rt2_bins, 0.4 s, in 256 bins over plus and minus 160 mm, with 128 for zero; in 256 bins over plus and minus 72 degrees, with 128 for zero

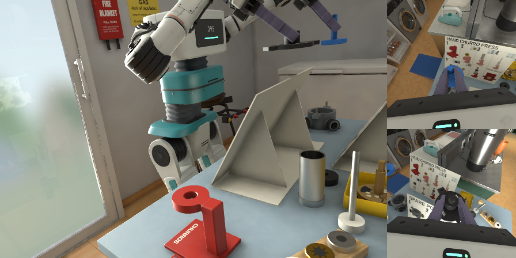R 502 -194 372, 73 18 -66, 24 -97 0, 39. L 551 136 377, 60 18 -78, 29 -96 0, 17. Base. Camera 701 -928 386, -57 76 -31, 82 56 -12

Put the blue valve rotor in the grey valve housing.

0 128 127 128 128 128 128 194 128 128 128 128 128 128 231 128 128 140
